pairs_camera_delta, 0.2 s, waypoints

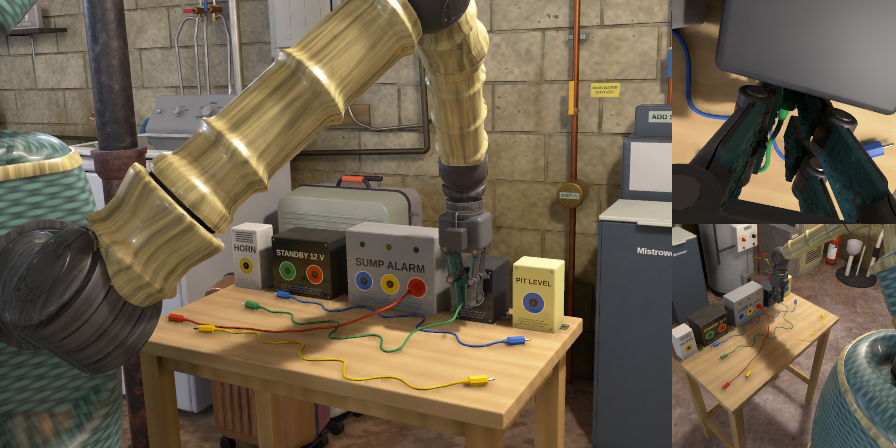R 231 124 1413, 6 97 24, 85 7 -52, 13. Camera 507, -5 -97 -22

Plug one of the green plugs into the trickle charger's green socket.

position x=+0 y=-1 z=+1 rotation rx=+0.3 ry=-0.4 rz=-0.4 grip=-13
